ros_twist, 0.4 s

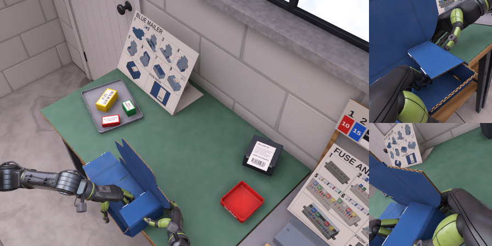R 506 -93 919, -29 88 -39, 96 25 -14, 68, tips 20 9 125, 21 91 125, 4 92 125, -12 93 121, -28 89 109. L 422 -1 877, -4 -33 -94, -95 31 -7, 80, tips 15 1 125, 21 -94 128, 4 -95 125, -12 -94 122, -27 -93 108. Base. Camera 236 -542 2012, 43 47 -77, 74 -67 0

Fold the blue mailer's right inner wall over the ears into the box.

right_twist: {linear: {x: 0.000, y: 0.000, z: 0.000}, angular: {x: 0.00, y: 0.00, z: 0.00}}
right_gripper: {position: 0.052}
right_thumb: {thumb_x: 0.000, thumb_y: 0.003, thumb_z: -0.001}
right_index: {index_x: 0.000, index_y: 0.000, index_z: 0.000}
right_middle: {middle_x: 0.000, middle_y: 0.000, middle_z: 0.000}
right_ring: {ring_x: 0.000, ring_y: -0.004, ring_z: 0.000}
right_little: {little_x: 0.000, little_y: -0.002, little_z: 0.000}
left_twist: {linear: {x: 0.007, y: 0.031, z: 0.006}, angular: {x: 0.12, y: 0.05, z: 0.00}}
left_gripper: {position: 0.078}
left_thumb: {thumb_x: 0.001, thumb_y: 0.005, thumb_z: -0.003}
left_index: {index_x: -0.001, index_y: 0.012, index_z: -0.002}
left_middle: {middle_x: 0.000, middle_y: 0.006, middle_z: 0.000}
left_ring: {ring_x: 0.000, ring_y: 0.000, ring_z: 0.000}
left_little: {little_x: -0.002, little_y: 0.005, little_z: 0.000}
cmd_vel: {linear: {x: 0.000, y: 0.000}, angular: {z: 0.000}}
